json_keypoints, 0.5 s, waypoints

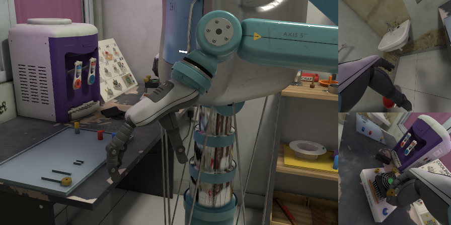R -119 -639 844, 0 0 -100, 100 -3 0, 17, tips 15 29 124, 24 62 126, 6 61 125. L 350 340 921, 0 0 -100, -100 0 0, 96, tips 15 12 123, 21 -106 124, 4 -106 125. Base. Camera 533 787 1163, -41 -86 -31, -90 43 2
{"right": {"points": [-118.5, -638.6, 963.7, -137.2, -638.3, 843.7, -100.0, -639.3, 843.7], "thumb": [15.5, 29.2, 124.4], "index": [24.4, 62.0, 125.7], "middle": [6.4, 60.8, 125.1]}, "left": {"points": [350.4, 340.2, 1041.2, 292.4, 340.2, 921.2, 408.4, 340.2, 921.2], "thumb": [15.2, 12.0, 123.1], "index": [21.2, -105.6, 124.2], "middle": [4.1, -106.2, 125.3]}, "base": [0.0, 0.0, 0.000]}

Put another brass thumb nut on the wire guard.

{"right": {"points": [-117.8, -639.4, 961.5, -126.7, -631.5, 841.5, -109.9, -646.6, 841.4], "thumb": [15.9, 39.6, 121.5], "index": [23.1, 55.3, 123.8], "middle": [6.0, 56.7, 123.7]}, "left": {"points": [350.3, 340.0, 1041.3, 292.3, 340.0, 921.3, 408.3, 340.0, 921.3]}, "base": [-0.1, -0.1, 0.000]}
